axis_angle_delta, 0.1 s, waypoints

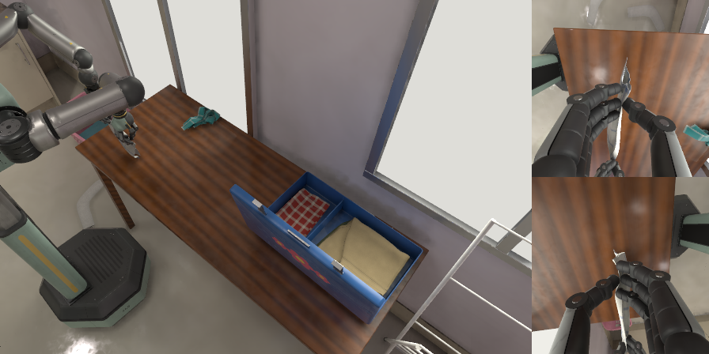R 449 -36 145, -2 1 -100, -100 4 2, 0, tips 0 -10 145, 23 4 146, 0 7 147, -23 -2 144. L 454 148 146, -1 -2 -100, 100 2 -1, 0, tips 0 11 145, 23 -8 146, 0 -6 145, -23 -8 147. Base. Camera 11 -1296 1452, 43 41 -80, 69 -72 0

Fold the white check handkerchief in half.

right position: 0.0 0.0 -0.1; rotation: 0.66 -0.74 -0.11 0.6; thumb: 0.0 0.1 0.0; index: 0.0 0.5 0.2; middle: 0.0 -0.2 -0.2; ring: 0.0 0.6 0.2
left position: 0.0 0.0 -0.1; rotation: -0.99 0.12 -0.05 0.4; thumb: 0.0 -0.1 0.0; index: 0.0 0.0 0.0; middle: 0.0 0.5 -0.2; ring: 0.0 0.0 0.0
base: 0.0 0.0 0.0
